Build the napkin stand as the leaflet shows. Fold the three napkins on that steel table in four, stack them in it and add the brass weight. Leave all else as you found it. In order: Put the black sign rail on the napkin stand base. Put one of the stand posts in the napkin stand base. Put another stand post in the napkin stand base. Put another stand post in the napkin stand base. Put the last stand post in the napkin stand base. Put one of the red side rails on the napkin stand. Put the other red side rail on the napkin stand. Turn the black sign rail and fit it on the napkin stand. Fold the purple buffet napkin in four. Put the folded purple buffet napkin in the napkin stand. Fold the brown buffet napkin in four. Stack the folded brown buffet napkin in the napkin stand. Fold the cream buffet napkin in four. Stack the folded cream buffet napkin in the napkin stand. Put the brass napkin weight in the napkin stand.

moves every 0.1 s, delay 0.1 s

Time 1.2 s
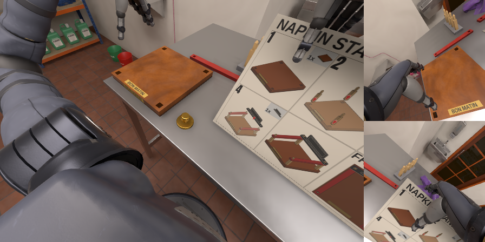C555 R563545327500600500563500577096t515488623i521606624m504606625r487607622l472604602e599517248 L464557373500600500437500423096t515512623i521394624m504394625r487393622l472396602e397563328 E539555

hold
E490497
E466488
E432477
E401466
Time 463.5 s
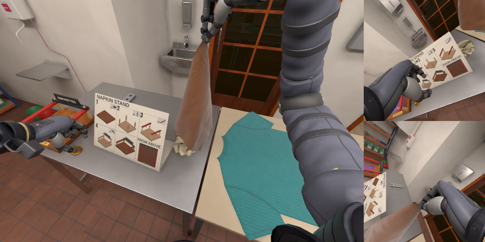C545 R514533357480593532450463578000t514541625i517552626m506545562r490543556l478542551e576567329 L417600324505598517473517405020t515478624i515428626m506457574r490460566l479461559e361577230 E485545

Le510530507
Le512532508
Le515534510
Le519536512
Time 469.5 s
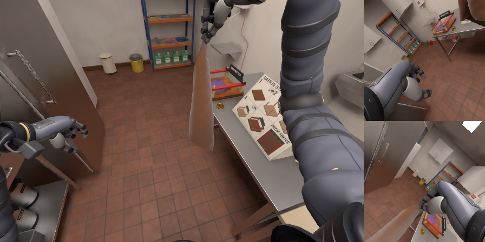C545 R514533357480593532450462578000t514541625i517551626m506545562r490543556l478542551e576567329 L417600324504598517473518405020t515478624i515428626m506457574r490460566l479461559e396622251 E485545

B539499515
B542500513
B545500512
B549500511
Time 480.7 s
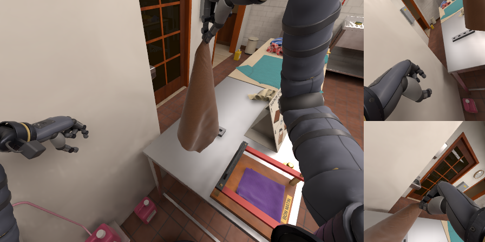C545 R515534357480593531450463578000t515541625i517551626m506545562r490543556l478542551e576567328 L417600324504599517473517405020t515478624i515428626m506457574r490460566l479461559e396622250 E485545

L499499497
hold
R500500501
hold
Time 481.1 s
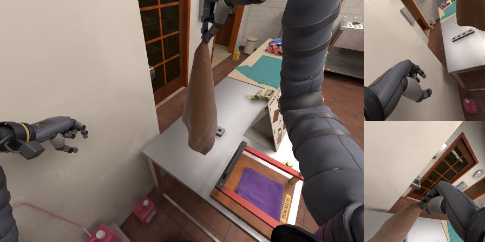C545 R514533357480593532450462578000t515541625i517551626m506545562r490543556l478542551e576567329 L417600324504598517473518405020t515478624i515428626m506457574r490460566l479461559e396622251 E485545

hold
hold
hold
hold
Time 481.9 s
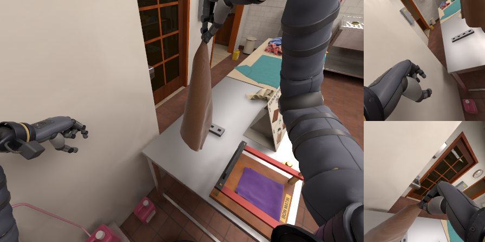C545 R514533357480593531450463578000t515541625i517551626m506545562r490543556l478542551e576567329 L417600324504598517473517405020t515478624i515428626m506457574r490460566l479461559e396622250 E485545

hold
hold
hold
hold
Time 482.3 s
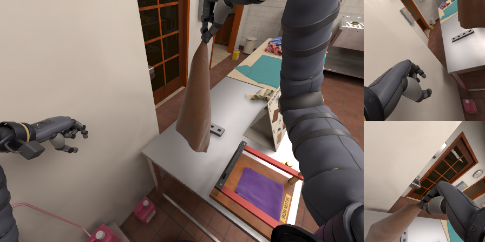C545 R514533357480593532450463578000t515541625i517551626m506545562r490543556l478542551e576567329 L417600324504598517473517405020t515478624i515428626m506457574r490460566l479461559e396622250 E485545

hold
hold
hold
hold
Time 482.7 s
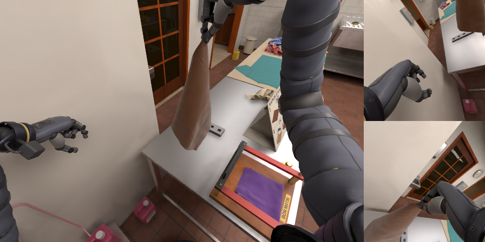C545 R514533357480593532450463578000t515541625i517551626m506545562r490543556l478542551e576567329 L417600324504598517473517405020t515478624i515428626m506457574r490460566l479461559e396622250 E485545

hold
hold
hold
hold
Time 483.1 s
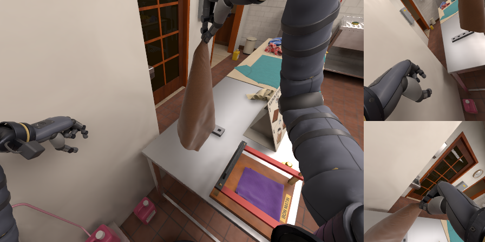C545 R514533357480593532450463578000t515541625i517551626m506545562r490543556l478542551e576567329 L417600324504598517473517405020t515478624i515428626m506457574r490460566l479461559e396622250 E485545

L505500506500502500500e495496500
L511501512501505500500e491492502
L516503519501508499500e497494509
L520504525501510499500
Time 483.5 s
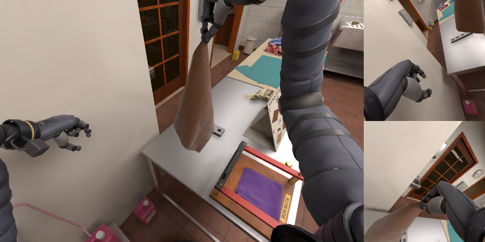C545 R514534357480593532450463578000t515541625i517551626m506545562r490543556l478542551e576567329 L419601326505598517470518406020t515478624i515428626m506457574r490460566l479461559e394620251 E485545

L523503528501511499500
L524503527502512499500
L523503527502512499500
L523503526502511499500
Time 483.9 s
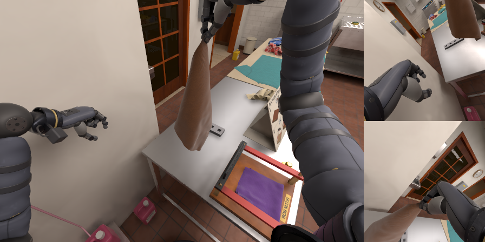C545 R514533357480593532450463578000t515541625i517551626m506545562r490543556l478542551e576567328 L429602337509598517455519413020t515478624i515428626m506457574r490460566l479461559e397618259 E485545

L523503527502511499500
L523504527502511499500
L523504527501511499500
L523503527501511499500
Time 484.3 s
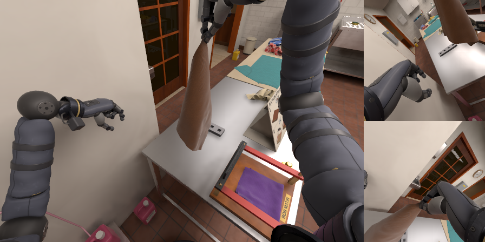C545 R514533357480593532450463578000t515541625i517551626m506545562r490543556l478542551e576567329 L439604349513598517441522422020t515478624i515428626m506457574r490460566l479461559e403616268 E485545

L523503527502511499500
L523503527502511499500
L523503527502511498500e510484520
L522503526502511499500e503479519
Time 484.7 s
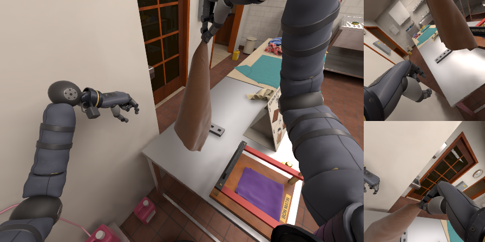C545 R514533357480593532450463578000t515541625i517551626m506545562r490543556l478542551e576567329 L449605361518597516429524433020t515478624i515428626m506457574r490460566l479461559e409611278 E485545

L517502521501509499500e498480515
L512501514501506499500e497484511
L506501507e498492505
hold
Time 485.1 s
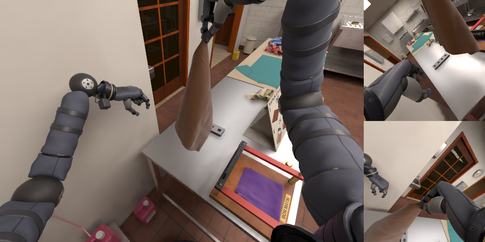C545 R514533357480593531450463578000t515541625i517551626m506545562r490543556l478542551e576567328 L457606370521597514421525444020t515478624i515428626m506457574r490460566l479461559e409602285 E485545

hold
hold
hold
hold
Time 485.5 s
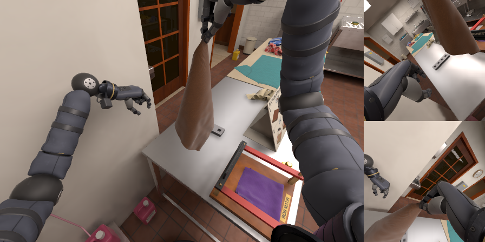C545 R514533357480593532450463578000t515541625i517551626m506545562r490543556l478542551e576567329 L458606371521597515421526445020t515478624i515428626m506457574r490460566l479461559e409602285 E485545

hold
hold
hold
R499500500 L499500500
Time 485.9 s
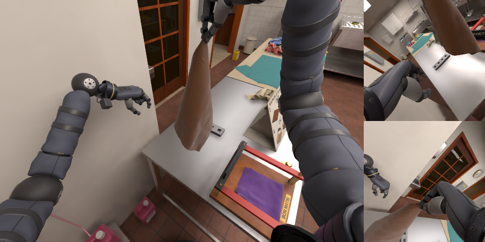C545 R514533357480593532450463578000t515541625i517551626m506545562r490543556l478542551e576567329 L458606371521597515421526444020t515478624i515428626m506457574r490460566l479461559e409602285 E485545

L498500500 B500500498
R498500500 L498500499 B500500497
R498500499 L498499498 B501500495
R498499499500499500500 L497499498 B501500494
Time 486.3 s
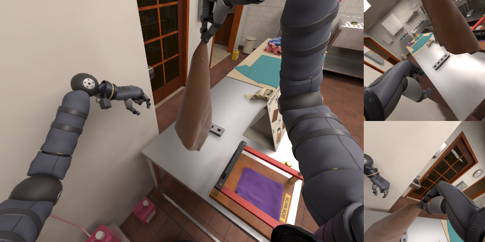C545 R514534357480593531450463578000t515541625i517551626m506545562r490543556l478542551e576567329 L457606371521597515421526444020t515478624i515428626m506457574r490460566l479461559e409602285 E485545

R497499499 L496500498500499500500 B501500492
R495500499500499500500 L494500497 B501500491
R493500499500498500500 L493500496500498500500 B501500489
R491500499500498500500 L491500496500498500500 B501500488
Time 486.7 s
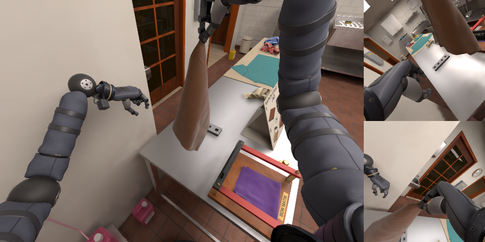C545 R512533357480593531449463577000t515541625i517551626m506545562r490543556l478542551e575566329 L455606370521597515422526444020t515478624i515428626m506457574r490460566l479461559e408602284 E485545

R490500499500498500500 L490500495500498500500 B501500487
R489499499500498500500 L488500494500498500500 B501500486
R488499499500497500500 L486500493500497500500 B502500485
R487500499500497500500 L486500493500497500500 B502500484
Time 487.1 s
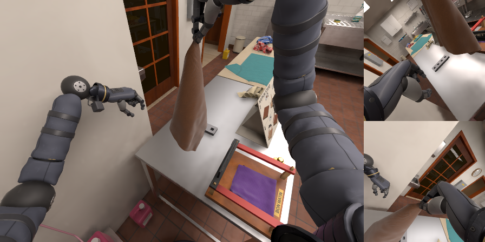C545 R508533356479593530446463576000t515541625i517551626m506545562r490543556l478542551e572566330 L451606368521597516423526441020t515478624i515428626m506457574r490460566l479461559e405604281 E485545

R486501499500497500500 L485500492500497500500 B502500483
R485500498500497500500 L484500492500497500500 B502500481
R484499497500496501500 L483500491500497500500 B502500480
R484500497500496501500 L482500490500497500500 B502500480
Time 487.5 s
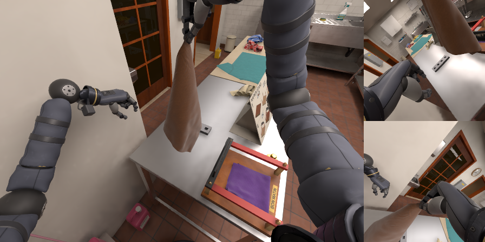C545 R502533356477593529442463573000t515541625i517551626m506545562r490543556l478542551e568566331 L444606365520596517426526438020t515478624i515428626m506457574r490460566l479461559e401605277 E485545

R483500497500496500500 L481500489500496500500 B502500479
R481500497500496500500 L480500488499496500500 B502500478
R480500497500496500500 L479500487499495500500 B502500477
R480499496501496500500 L479500487500495500500 B503500477
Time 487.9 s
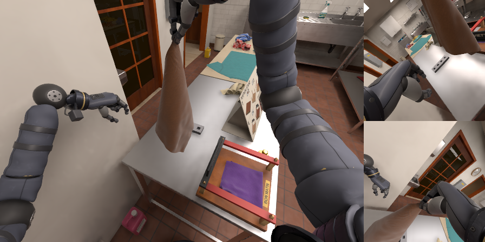C545 R494533355475593528438463569000t515541625i517551626m506545562r490543556l478542551e563565332 L436606360519597518430526434020t515478624i515428626m506457574r490460566l479461559e396607271 E485545

R480499495501496500500 L480500486500496500500 B503500477
R479500495500495500500 L479499486500496500500 B502500476
R478500495500495500500 L478500485500495500500 B502500475
R479500493500495501500 L479500484500495500500 B503500475
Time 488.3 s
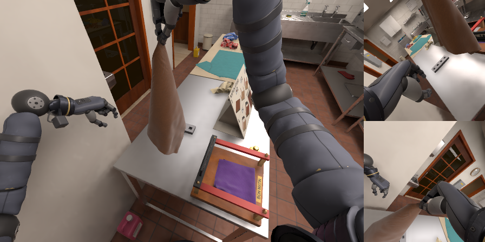C545 R485533353474593527434463565000t515541625i517551626m506545562r490543556l478542551e557564332 L427606354518597519435526429020t515478624i515428626m506457574r490460566l479461559e390608264 E485545

R479500493500495501500 L479500483500495500500 B503500476
R478500494500495500500 L478500483500495500500 B502500476
R477500493500495500500 L478500483499495500500 B502500475
R478500492500495500500 L479500482499495500500 B503500475
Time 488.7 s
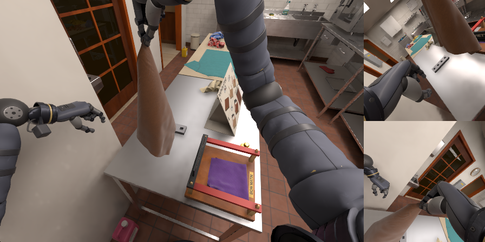C545 R475533350471593524429462560000t515541625i517551626m506545562r490543556l478542551e551564333 L417606347516596521441527424020t515478624i515428626m506457574r490460566l479461559e385609255 E485545

R479499491500495500500 L480500481500495500500 B503500476
R479499492500495500500 L480500481500495500500 B503500476
R479500492500495500500 L480500481500495500500 B502500476
R480500491500495500500 L480500481500496500500 B502500477
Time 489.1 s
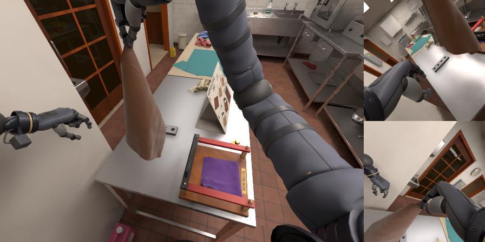C545 R466533347470593522425463554000t515541625i517551626m506545562r490543556l478542551e544563333 L408606339515596522447526420020t515478624i515428626m506457574r490460566l479461559e380609245 E485545

R480500490500495501500 L481500481500496500500 B502500478
R481500490500495501500 L482499481500495500500e496501479 B503500478
R481500491500496500500 L483500482499495500500 B503500478
R482500492500496500500 L484501482499496500500 B502500479
